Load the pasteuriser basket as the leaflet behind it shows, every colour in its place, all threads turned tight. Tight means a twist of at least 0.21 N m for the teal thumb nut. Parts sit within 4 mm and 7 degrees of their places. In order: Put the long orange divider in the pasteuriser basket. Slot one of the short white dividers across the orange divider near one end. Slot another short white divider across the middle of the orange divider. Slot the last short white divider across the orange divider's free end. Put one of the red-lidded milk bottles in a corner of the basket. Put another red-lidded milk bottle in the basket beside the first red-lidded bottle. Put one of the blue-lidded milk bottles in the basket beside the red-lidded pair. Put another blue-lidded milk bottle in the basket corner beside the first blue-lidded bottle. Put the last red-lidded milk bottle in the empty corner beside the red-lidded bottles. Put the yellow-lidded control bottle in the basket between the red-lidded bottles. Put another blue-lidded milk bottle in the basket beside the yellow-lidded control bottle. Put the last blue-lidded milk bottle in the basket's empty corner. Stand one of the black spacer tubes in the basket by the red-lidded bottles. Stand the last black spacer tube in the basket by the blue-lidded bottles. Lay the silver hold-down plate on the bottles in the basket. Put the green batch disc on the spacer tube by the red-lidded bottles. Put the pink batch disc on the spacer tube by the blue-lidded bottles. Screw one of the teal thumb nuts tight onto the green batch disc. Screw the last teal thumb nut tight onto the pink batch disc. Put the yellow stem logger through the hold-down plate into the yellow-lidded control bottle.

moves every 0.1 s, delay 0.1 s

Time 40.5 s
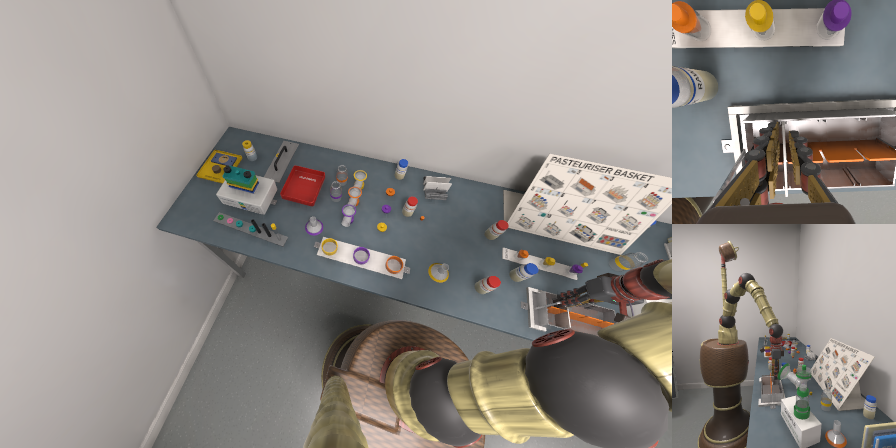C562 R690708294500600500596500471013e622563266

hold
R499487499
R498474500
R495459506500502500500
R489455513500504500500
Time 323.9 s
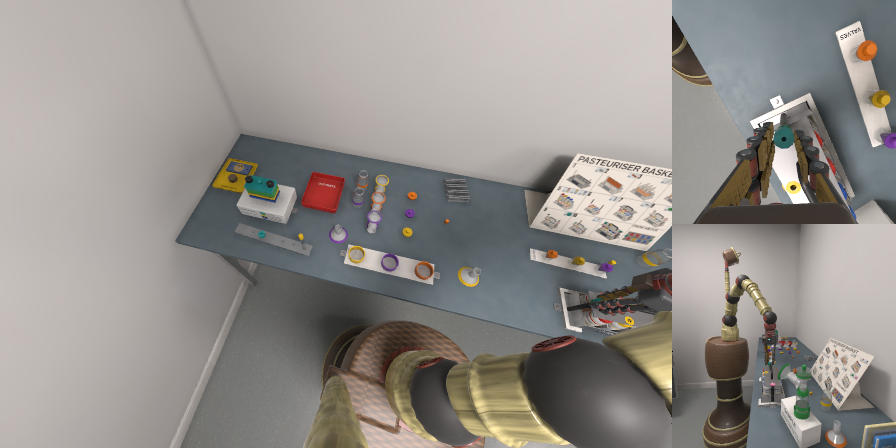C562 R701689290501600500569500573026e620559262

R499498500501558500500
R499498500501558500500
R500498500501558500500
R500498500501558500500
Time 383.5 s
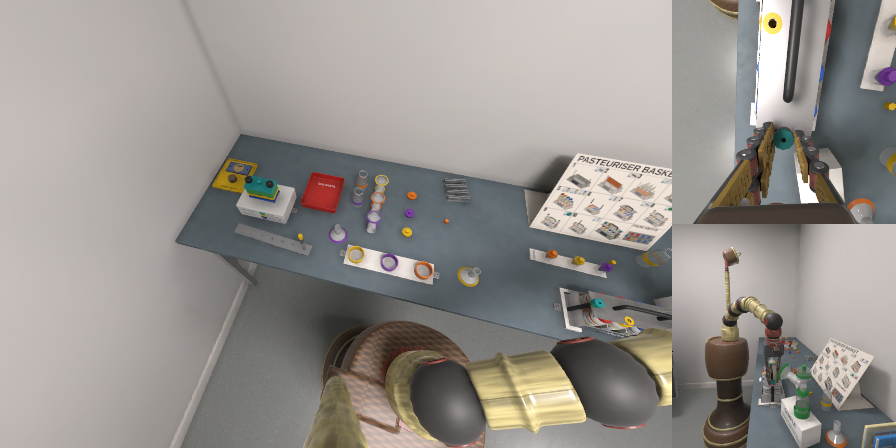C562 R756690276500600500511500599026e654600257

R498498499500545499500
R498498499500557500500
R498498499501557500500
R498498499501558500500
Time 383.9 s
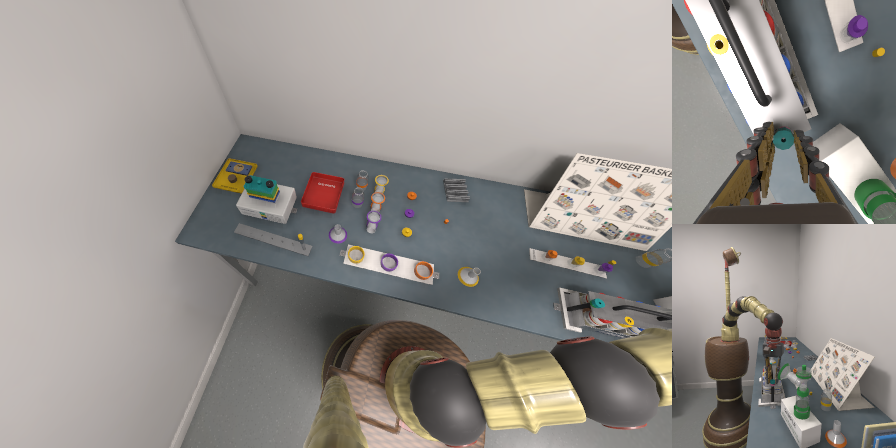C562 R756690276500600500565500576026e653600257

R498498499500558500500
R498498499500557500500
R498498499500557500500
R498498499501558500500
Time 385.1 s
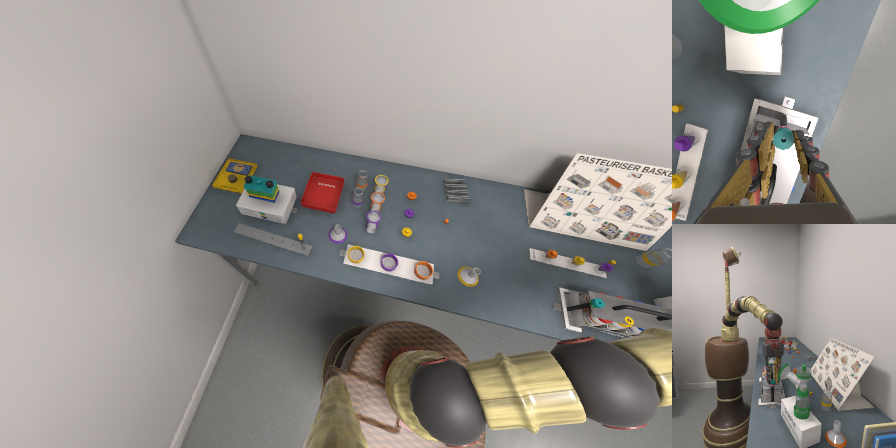C562 R756690276500600500499500400025e653600257

R498497500501556500500
R498497500501543500500
R498497500500528500500
R498497500500520500500
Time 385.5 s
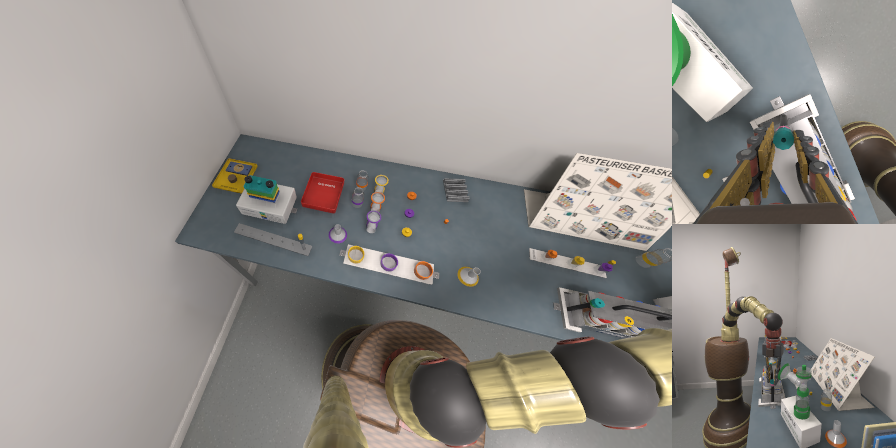C562 R756690276500600500436500423025e653600257

R498497500500519499500
R498497500500519499500
R498497500501522500500
R498497500501534500500
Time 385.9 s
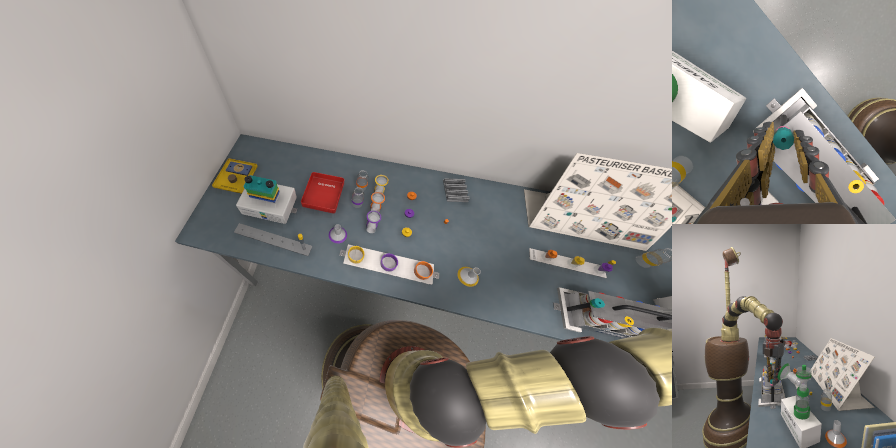C562 R756690276500600500418500443025e653600257

R498497500501548500500
R498497500500555500500
R498497500500557500500
R498497500500557500500
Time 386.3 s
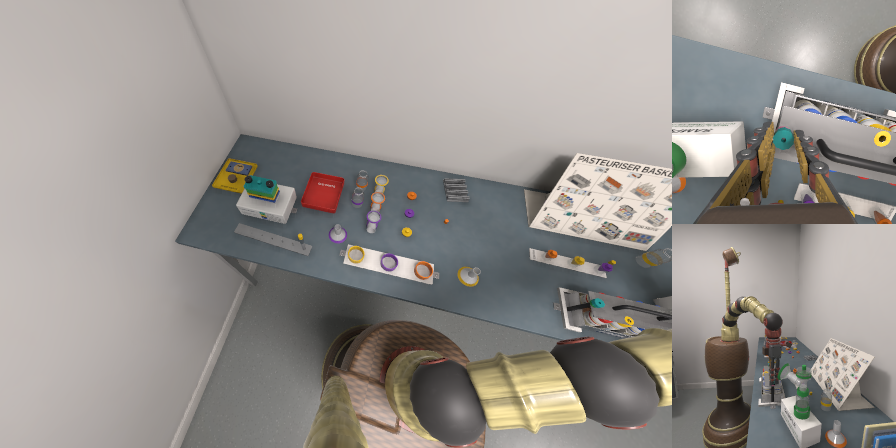C562 R756690276500600500400500506025e653600257

R498497500500555499507
R498497500500543499500
R498497500500529500500
R498497500500521500500
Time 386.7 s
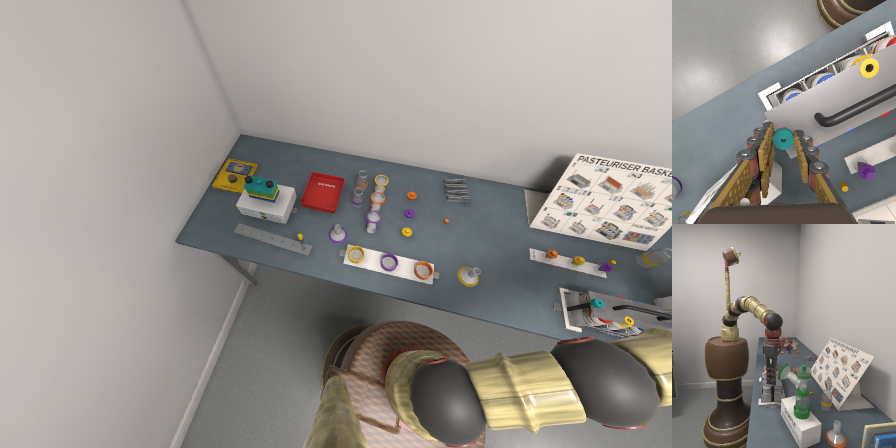C562 R755690276500600500427500568025e653600257

R498497500500519499500
R498497500501519499500
R498497499501518499510
R498497499500511500507
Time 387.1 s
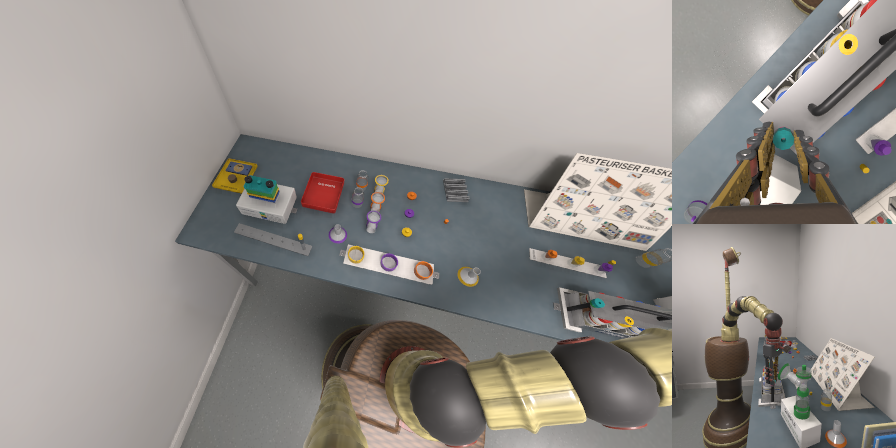C562 R756690276500600500448500585027e653599257

R498498499500504500500
hold
R498498499500496500500
R498498499500477500500
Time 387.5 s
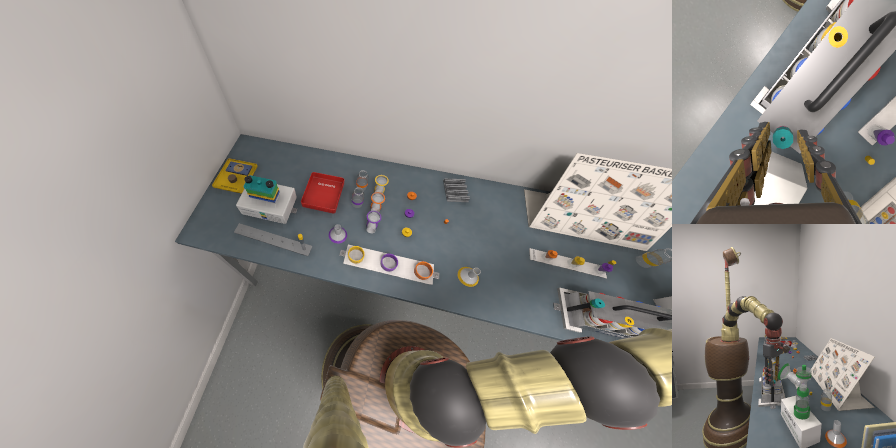C562 R756690276500600500453500589034e653600257

R498498499500457500500
R498498499500445500500
R497498499500443500500
R497498499500442500500
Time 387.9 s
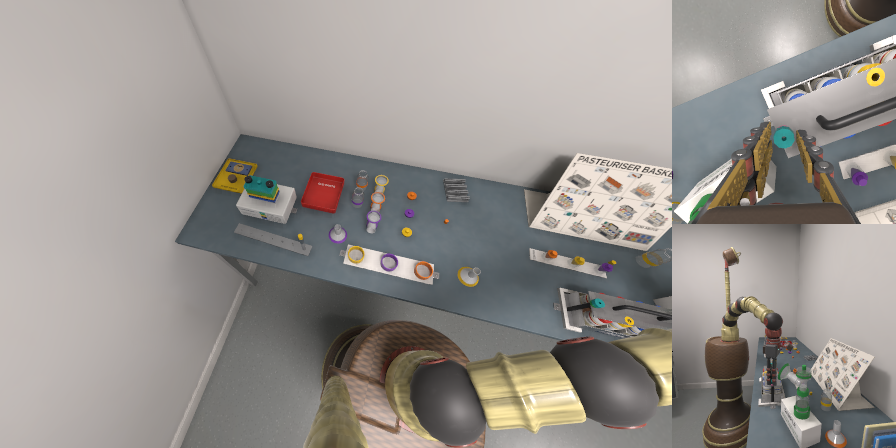C562 R756690276500600500412500547033e653600257

R497498499500442499500
R498497499500443499500
R498497499500443500500
R498498499500443500500
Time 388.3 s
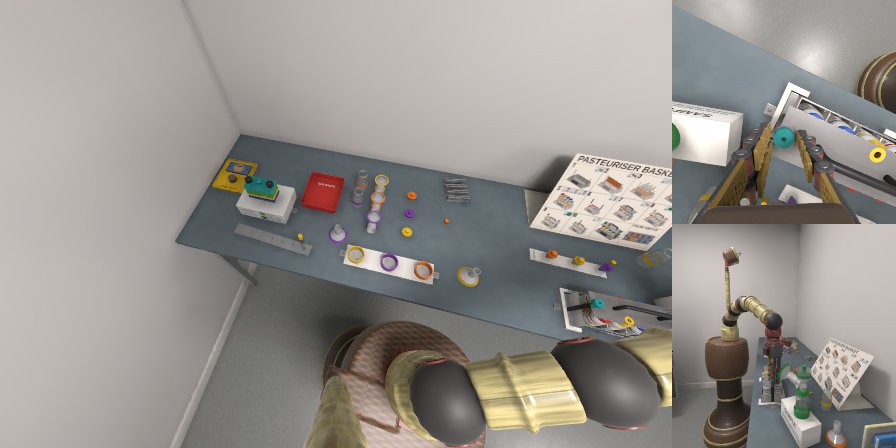C562 R756690276501600500405501468033e653599257

R498499499500442500500
R498498499500442500500
R498497499500443500500
R498498499500443500500
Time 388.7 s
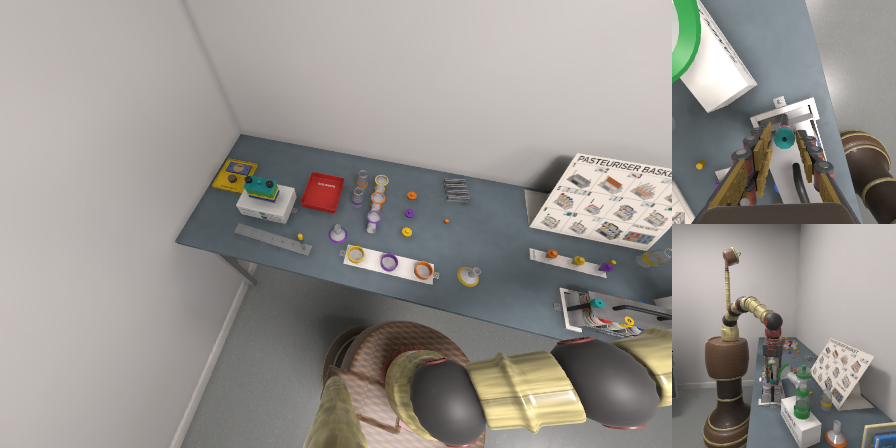C562 R756690276500600500458500409033e653600257

R498498499500443499500
R497498499500442499500
R497497499500442500500
R498497499500442500500
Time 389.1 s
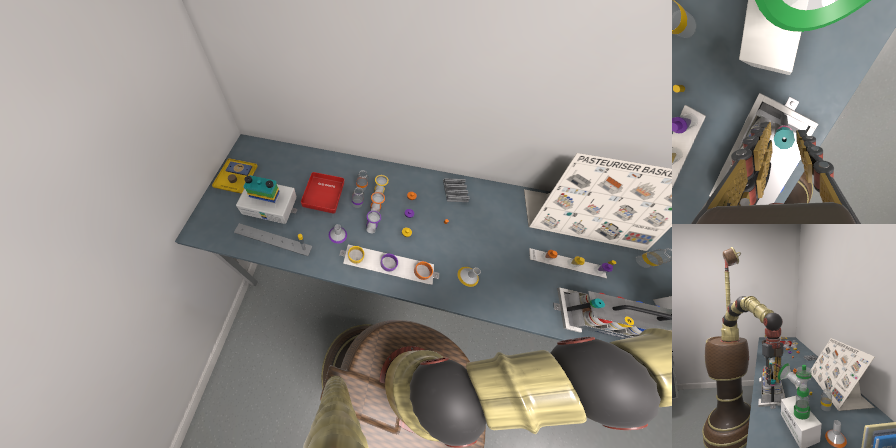C562 R756690276500600500537500407033e653599257

R498499499500443500500
R498498499500443499500
R498498499500443499500
R498497500500442499500
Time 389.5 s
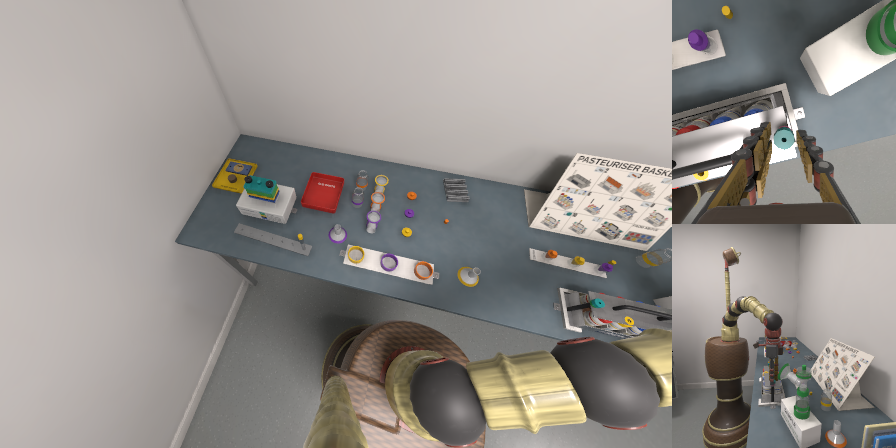C562 R756690276500600501593500463033e653600256

R498498500500442500500
R498498500499443500500
R498498499500443499500
R497498499500443499500
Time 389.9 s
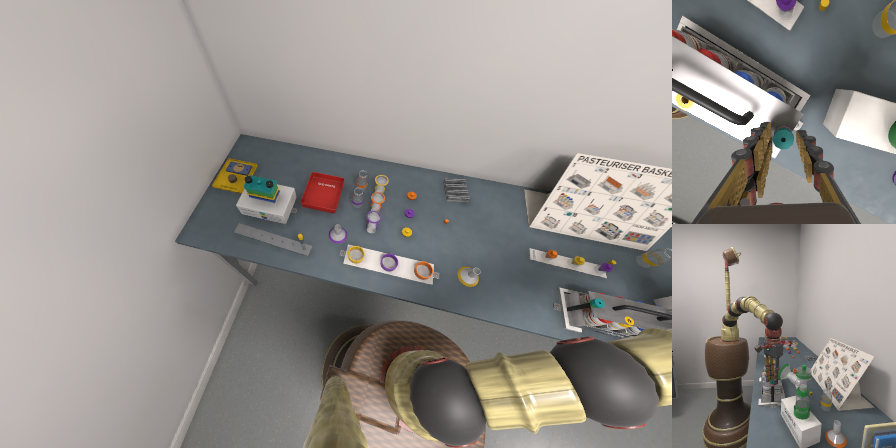C562 R756690276500600500591500542033e653600257

R497498498500442500500
R498498499500442500500
R498498500500446500500
R498498500500465499500
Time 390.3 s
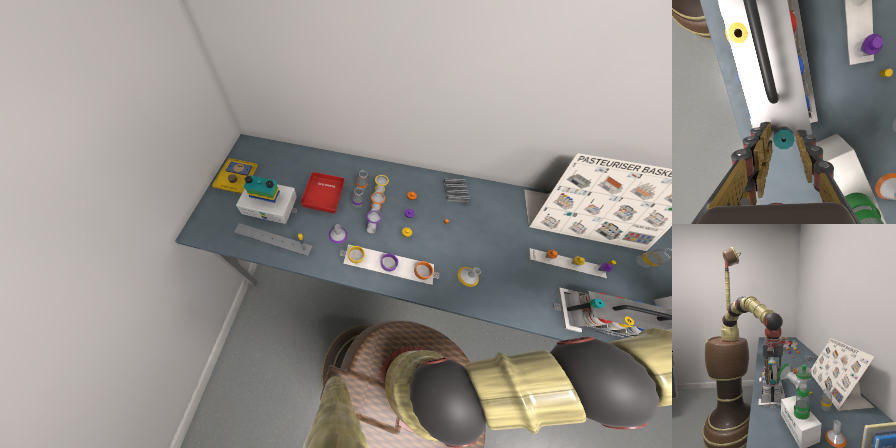C562 R756690276500600500532500595033e654600257

hold
R497497499500498500500
R498497499500500500490
hold
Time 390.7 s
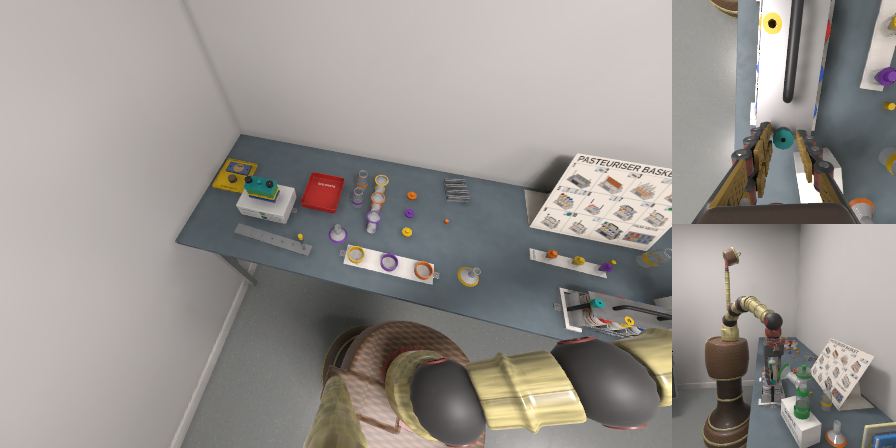C562 R756690276500600500511500599033e653599257

hold
hold
hold
hold
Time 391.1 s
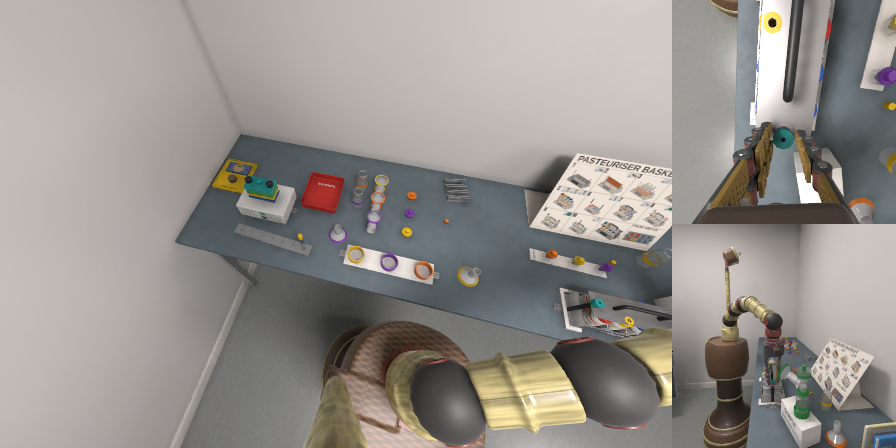C562 R756690276500600500511500599028e653600257

hold
hold
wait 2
R498498499500523500504
R498498499500545500500
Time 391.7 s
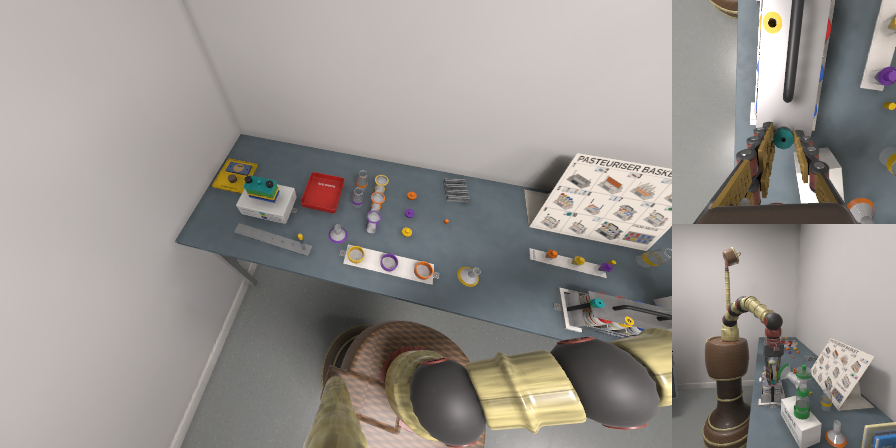C562 R756690276500600500513500599026e653600257

R498498499500557500500
R498498499500557500500
R498498499500558500500
R498498499500558500500
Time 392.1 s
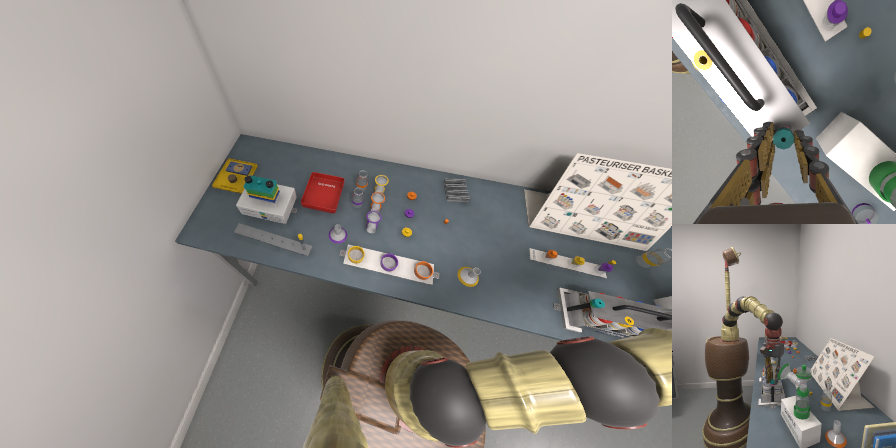C562 R756690276500600500579500561025e653600257

R498498499501557500500
R498498499501557500500
R498498499500558500500
R497497499500558500500
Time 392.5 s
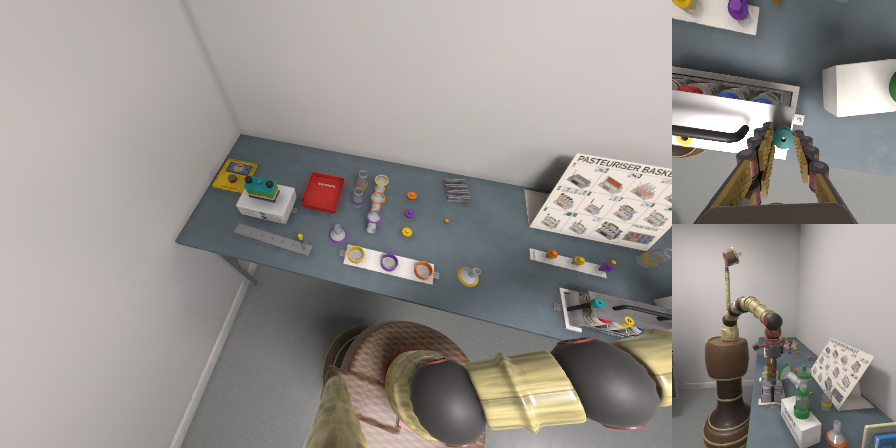C562 R756690276500600500599500484025e653600257

R497497500500557500500
R497497500500555500500
R498497500501543500500
R498497500501529500500
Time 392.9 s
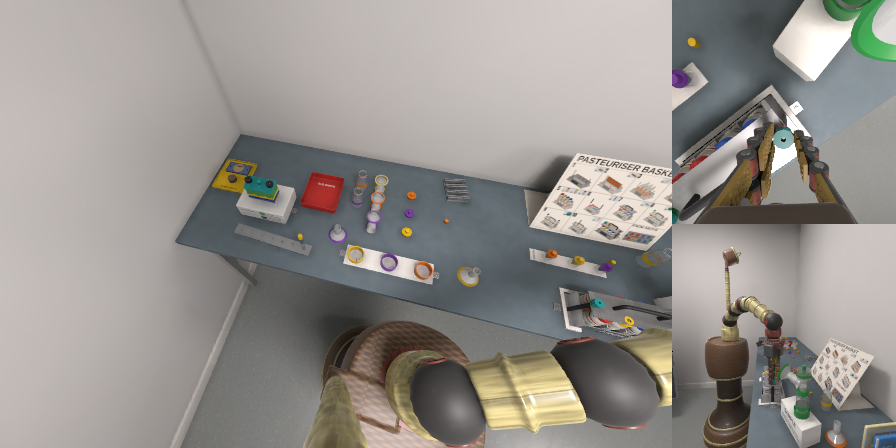C562 R756690276500600500559500419025e653600257

R498497500500521500500
R498497500500519500500
R498497500501519500500
R498497500501521499500
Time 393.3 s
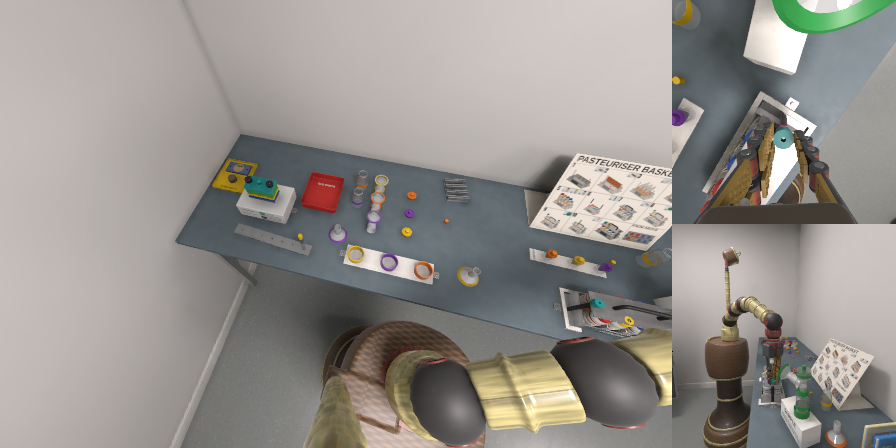C562 R756690276500600500531500405025e653600257

R498497500501534499500
R498497500501547500500
R498497500501555500500
R498497500501557500500
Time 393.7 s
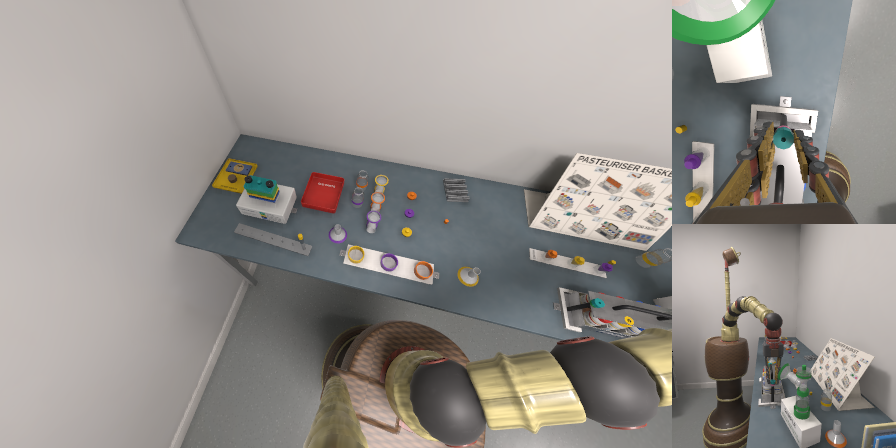C562 R756690276500600500479500402025e653600257

R498497500500558500500
R498497500500558500500
R498497500500558500500
R498497500501558500500
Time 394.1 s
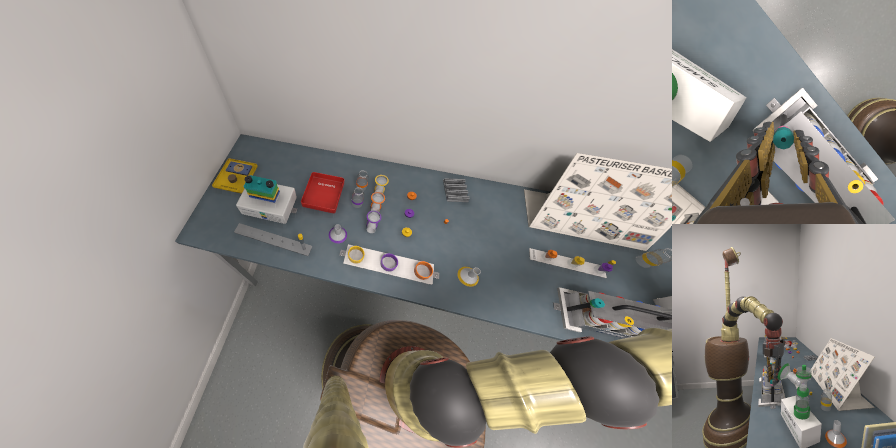C562 R756690276500600500414500448025e653600257

R498497500501557500500
R498497500500557500500
R498497500500558500500
R498497500500558500507
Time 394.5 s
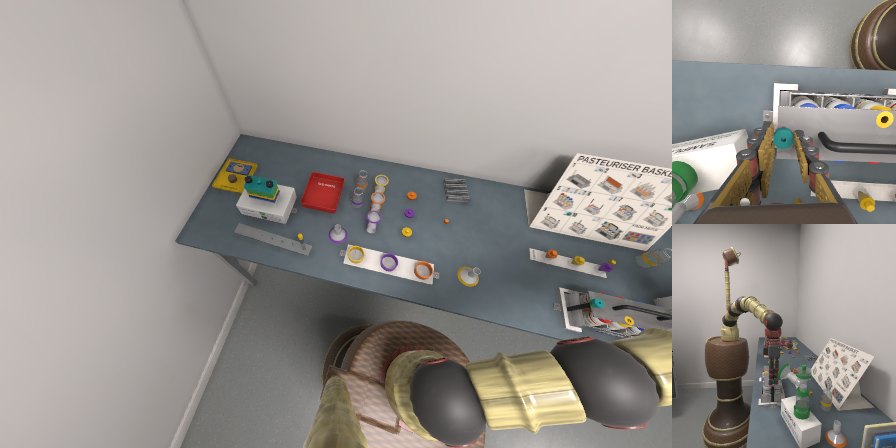C562 R756690276500600500404500526025e653600257

R498497499500557499500
R498497499500554499510
R498497499500535500508
R498498499500514500500
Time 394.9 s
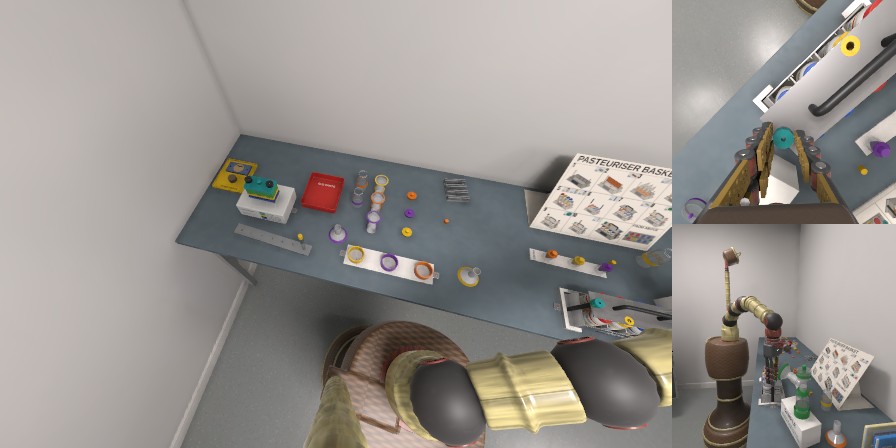C562 R756690276500600500449500586031e653599257

hold
hold
hold
R497497499500496500500
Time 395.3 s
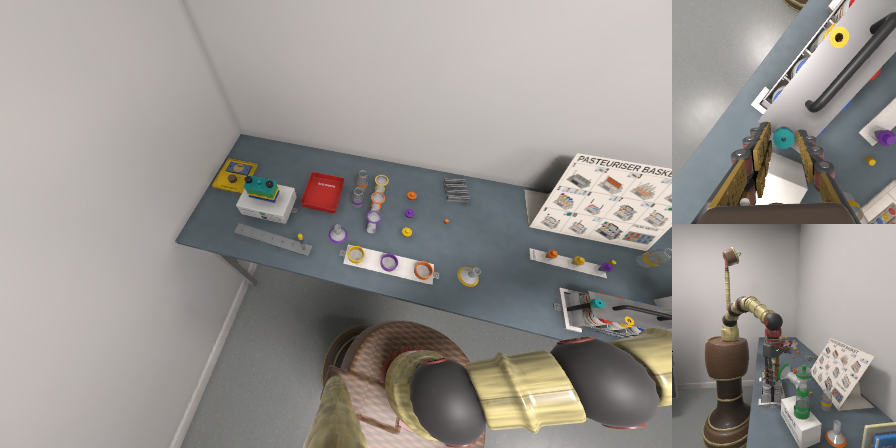C562 R756690276500600500454500589033e653600257

R498497499500478500500
R498498499500457500500
R498498499500445500500
R497498499500443500500
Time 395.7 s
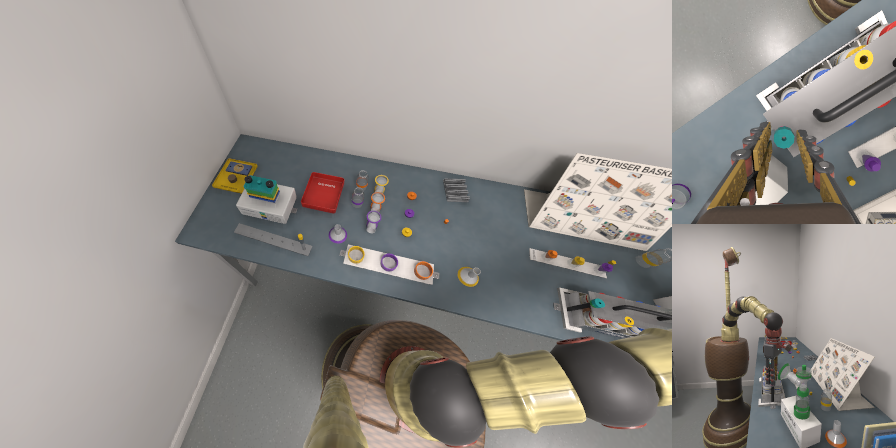C562 R756690276500600500423500564033e653600257

R498498500500442500500
R498498500500442500500
R498498499500443500500
R497498499501443500500
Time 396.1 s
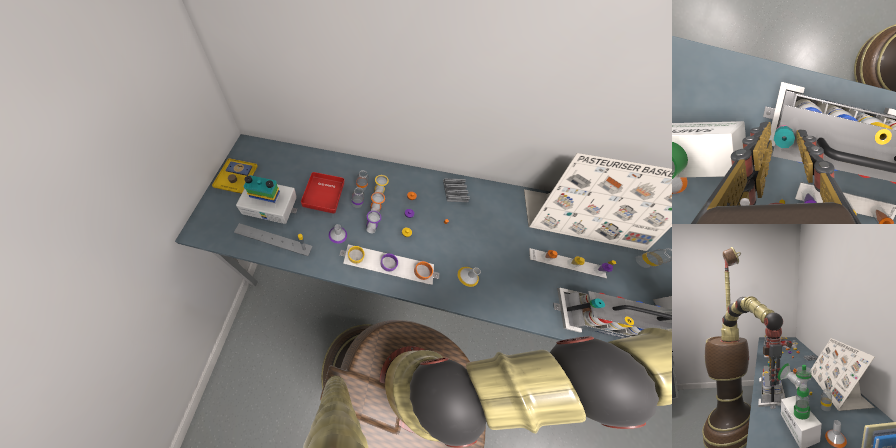C562 R756690276500600500401500487033e653600257

R497498499501442500500
R498498499500442499500
R498498499500443499500
R498498499500443500500
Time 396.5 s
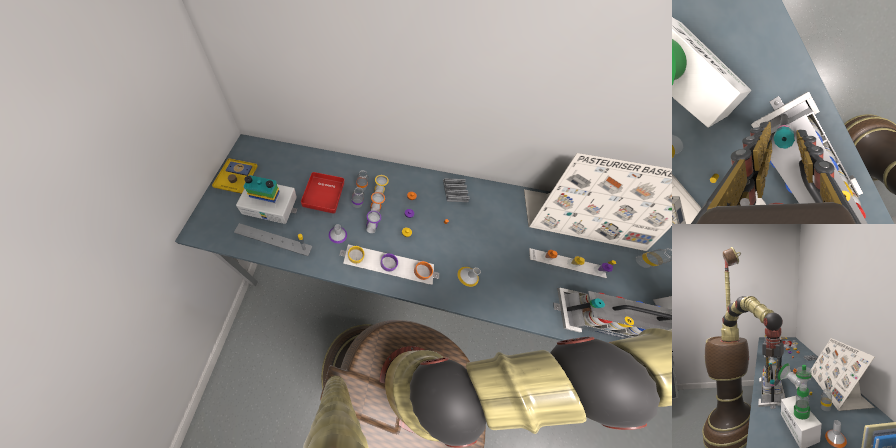C562 R756690276500600500441501419033e653600257

R498498499500443500500
R498498499500442499500
R497497499500442499500
R498497499500443500500
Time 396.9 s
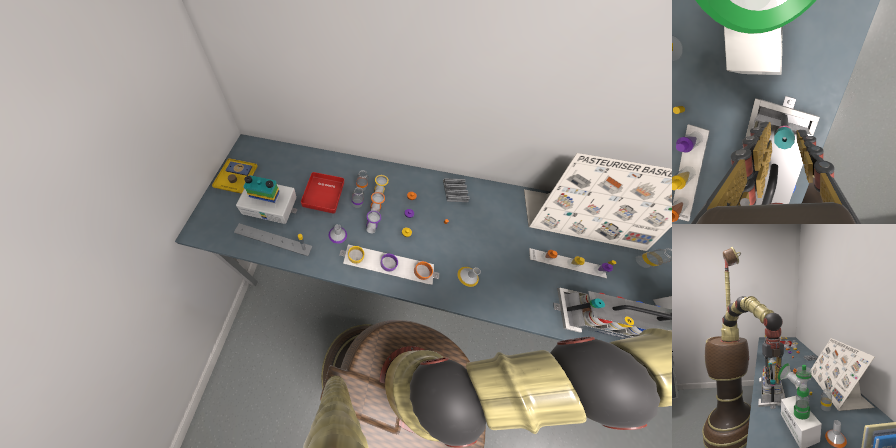C562 R755690276500600501518501402033e653600256

R498498499499443500500
R498499499499443500500
R498498500500442499500
R498497499500442500500
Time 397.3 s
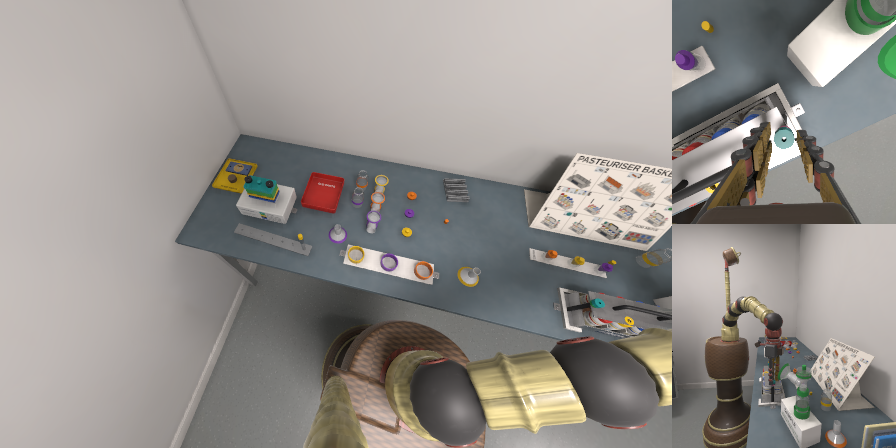C562 R756690276500600500584500445033e653600257

R497497499500443500500
R498498499500443500500
R498499500500443499500
R498498499500442499500
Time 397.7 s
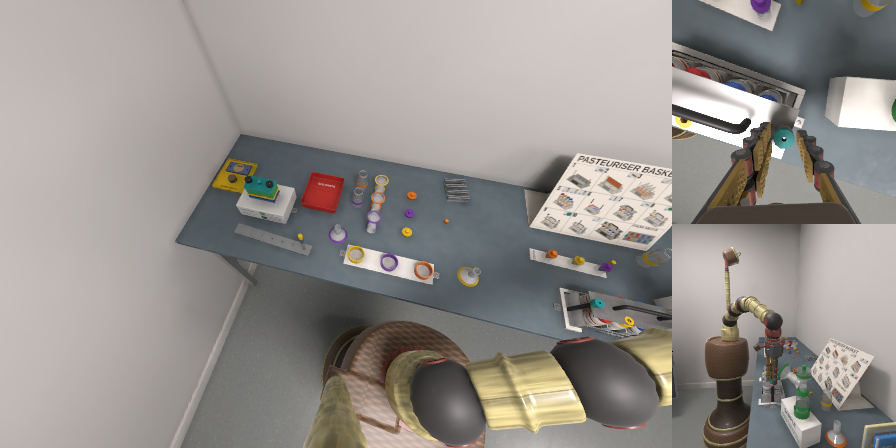C562 R756690276500600500597500523033e653600257

R497497499500442500500
R498497499500442500500
R498498499500443500500
R498498499500447500500
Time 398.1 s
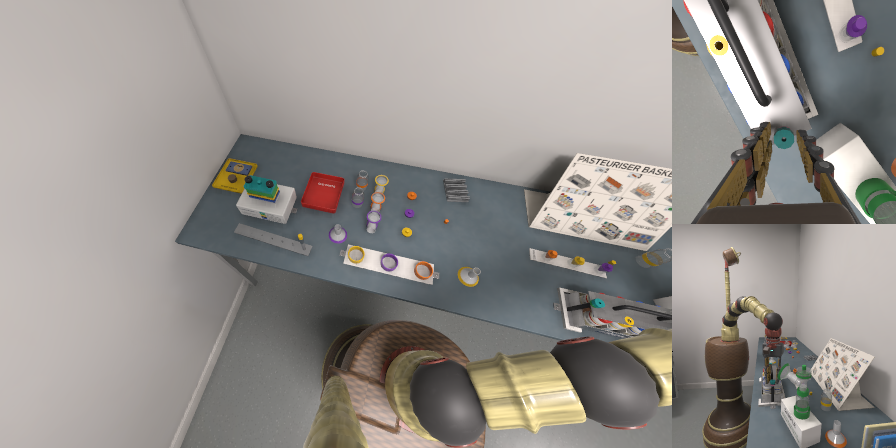C562 R756690276500600500550500587033e653600257

R498498499500465500500
hold
hold
R497498499500500499489
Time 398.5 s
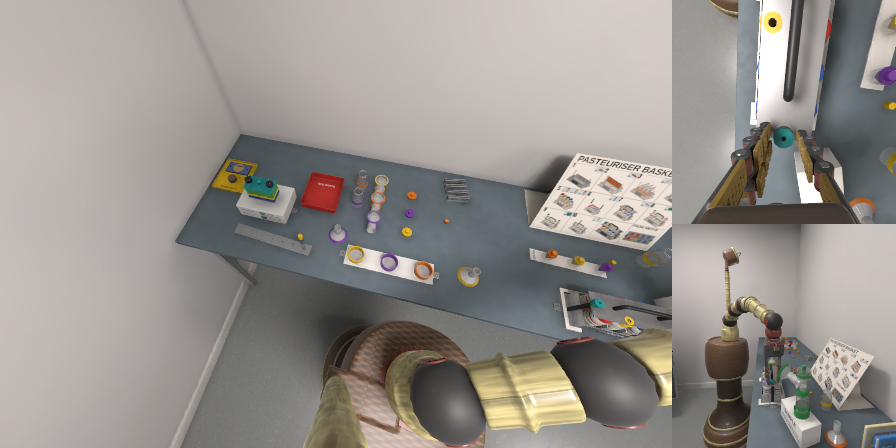C562 R756690276500600500511500599033e653600257

hold
hold
hold
hold
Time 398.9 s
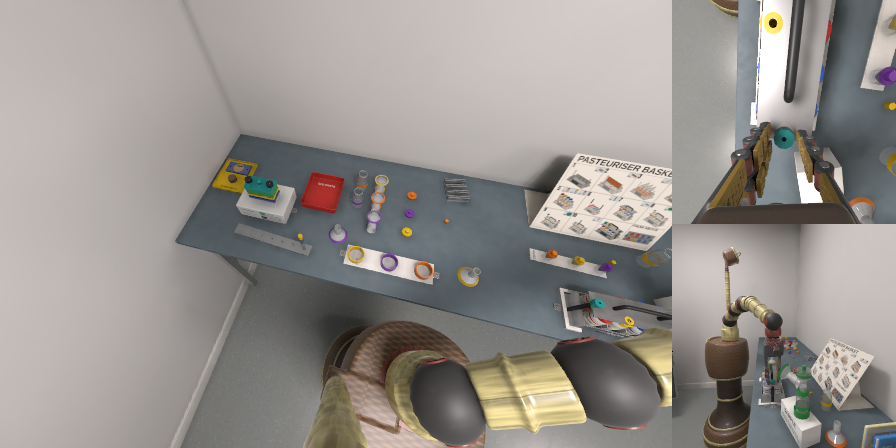C562 R756690276501600500511500599033e653599257

hold
hold
hold
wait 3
R498498499500523500504
